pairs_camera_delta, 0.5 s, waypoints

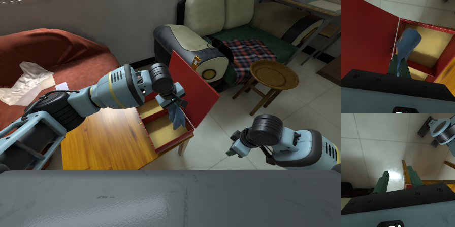R 279 159 514, -1 53 85, -70 60 -38, 50. L 28 -36 548, 29 36 89, -83 55 5, 7. Base. Head 0 58. Camera 1216, 0 -53 -85

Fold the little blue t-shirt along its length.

R: position x=-1 y=+0 z=+0 | L: position x=+24 y=+0 z=+26 rotation rx=+1.8 ry=+3.3 rz=-2.1 grip=+1 | base forward=+0 left=+0 turn_left=+0.0
